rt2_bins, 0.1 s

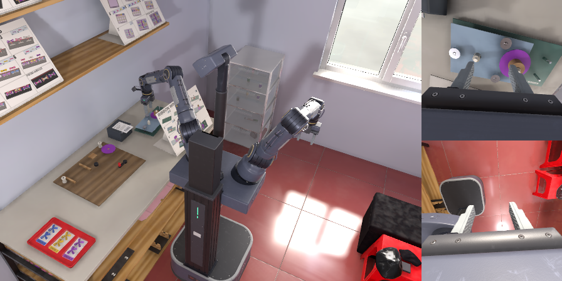R 296 -365 306, 0 0 -100, -1 -100 0, 62. L 312 677 130, 0 0 -100, 98 22 0, 63. Base. Camera -1192 -511 1441, 69 33 -64, 46 -89 4

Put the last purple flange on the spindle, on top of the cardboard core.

0 128 128 128 128 128 128 111 110 131 128 128 128 137 33 128 128 128
